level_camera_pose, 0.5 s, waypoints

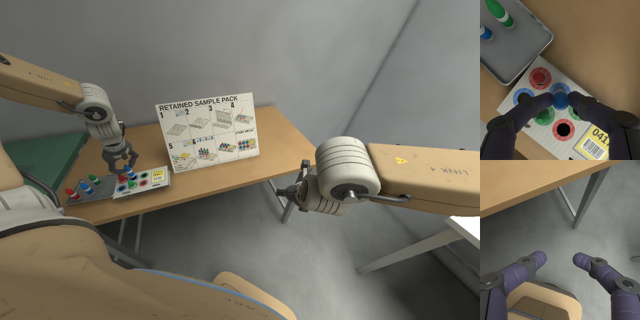R 172 444 281, 10 84 53, 99 -1 -17, 28, tips 0 -23 146, 0 22 146. L -446 471 422, -29 94 17, 51 0 86, 13, tips 0 16 145, 0 -14 146. Base. Camera 570, 0 71 70, 100 0 0
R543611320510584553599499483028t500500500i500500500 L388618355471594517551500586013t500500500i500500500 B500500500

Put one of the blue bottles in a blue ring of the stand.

R543611320510584553599499483029 L388625356472594517551500586000t500490496i500515494
